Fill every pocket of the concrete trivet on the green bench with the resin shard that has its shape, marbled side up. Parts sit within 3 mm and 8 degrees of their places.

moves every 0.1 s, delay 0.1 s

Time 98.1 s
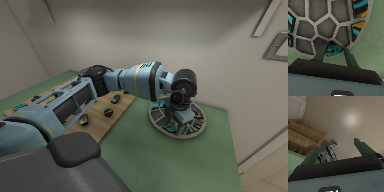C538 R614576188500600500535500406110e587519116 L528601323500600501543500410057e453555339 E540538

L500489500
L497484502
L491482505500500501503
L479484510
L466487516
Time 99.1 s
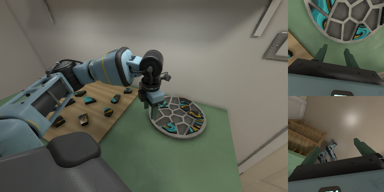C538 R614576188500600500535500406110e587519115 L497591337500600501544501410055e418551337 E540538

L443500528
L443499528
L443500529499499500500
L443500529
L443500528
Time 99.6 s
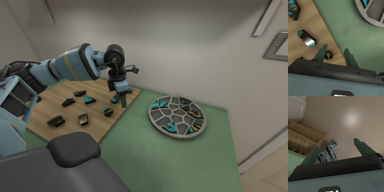C538 R614576187500600500535500406110e586519115 L465590353500600500545500410055e392548325 E540538

L443500528
L443500529
L443501529
L443500529501499500500
L443500529
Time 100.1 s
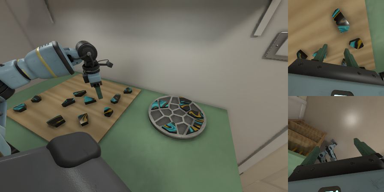C538 R614576187500600500535500406110e586519115 L432590368500600500545500411055e378546313 E540538

L444500528
L449502525
L457505522
L467510517
L478514511
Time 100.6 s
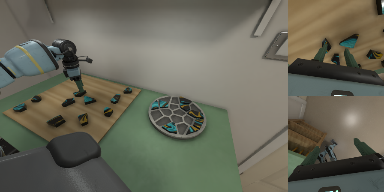C538 R614576187500600500535500406110e587519115 L404592381500600500545500411055e376545310 E540538

L488514507
L494513503
L498509501
L500504501
L501501500
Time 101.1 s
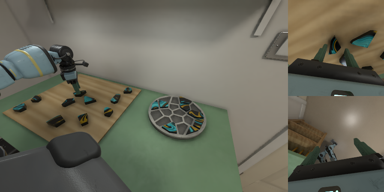C538 R614576187500600500535500406110e587519115 L399598384500600500545500411055e376545310 E540538

hold
hold
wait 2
L500503500
L500507500
L499509500
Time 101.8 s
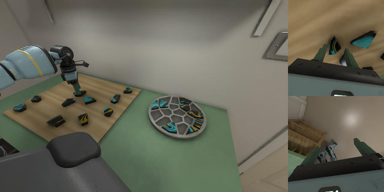C538 R614576188500600500535500406110e586519115 L399599384500600500545500411055e376545310 E540538

L500508500
L500505500
hold
hold
L500500500500500500475
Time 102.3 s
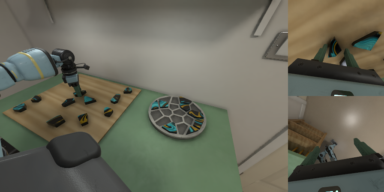C538 R614576188500600500535500406110e586519115 L399602384500600500545500411055e376546310 E540538

hold
hold
hold
hold
hold
L500494500
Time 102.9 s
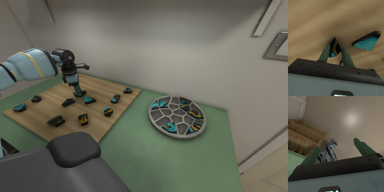C538 R614576187500600500535500406110e586519115 L399602384500600500545500411037e376546310 E540538

L501487500500500500490
L504482499500501500500
L509480498500503501500
L522482496500507501500
L536486493500511500500
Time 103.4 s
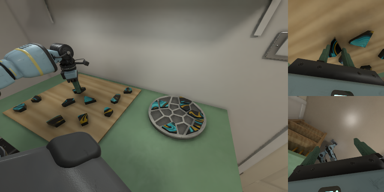C538 R614576188500600500535500406110e587519115 L402594383499600500542501409037e377545311 E540538

L548491490500514500500
L557495488499517500500
L560498488499518500500
L561500488500518500500
L561500488500518499500
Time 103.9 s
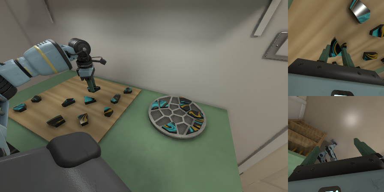C538 R614576187500600500535500406110e587519115 L431590378499600500513501401037e386548320 E540538

L561500488499518499500e529506522
L561500487499518500500e533505522
L560499488500518500500e537504522
L560500488500518500500e541506521
L560500488500518500500
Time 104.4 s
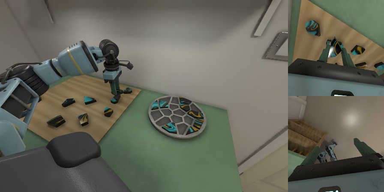C538 R614576187500600500535500406110e587519115 L466590371499600500478500402037e405552333 E540538

L560500488500518499500
L561500488500518499500
L560500488500518500500
L560500488500518500500
L561499488500518499500
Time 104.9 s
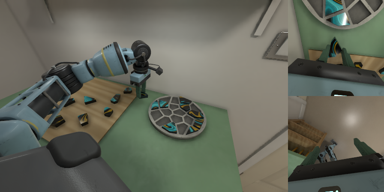C538 R614576187500600500535500406110e587519115 L499590365499600500446499416037e433554340 E540538

L561500488501518499500
L560500488501518499500
L561499488500519500500
L560500488500518500500
L560500488501517499500
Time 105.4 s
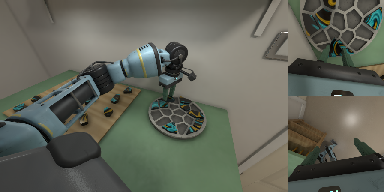C538 R614576187500600500535500406110e587519115 L534590359499600499420499440037e466551336 E540538

L554501490501516499500
L546503491501514499500
L535507493500511499500
L524510496500507499500
L513511499501504500500
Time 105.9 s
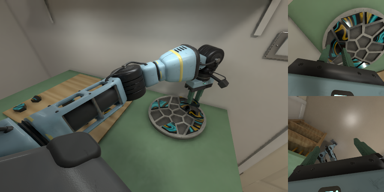C538 R614576187500600500535500406110e586519116 L559593354499600499407499463037e490548324 E540538

L506510500
L502506500
L501503501
L500501501
hold
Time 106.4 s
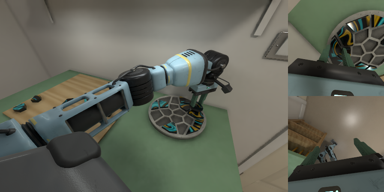C538 R614576187500600500535500406110e587519115 L562596354499600500406499465037e492549322 E540538

hold
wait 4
L499500500
hold
hold
hold
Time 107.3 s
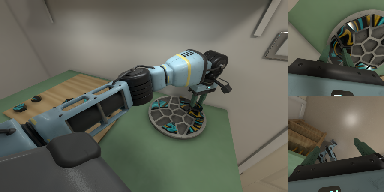C538 R614576187500600500535500406110e586519115 L561596354499600500406499465037e492549322 E540538

L500503499
L500506499500499500500
L500507500
L500507500
L500506500
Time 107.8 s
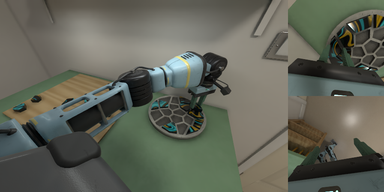C538 R614576187500600500535500406110e586519115 L561599353499600500407499464037e491551322 E540538

L500504500
hold
hold
hold
L500500501500500500514
L500500500500500500507
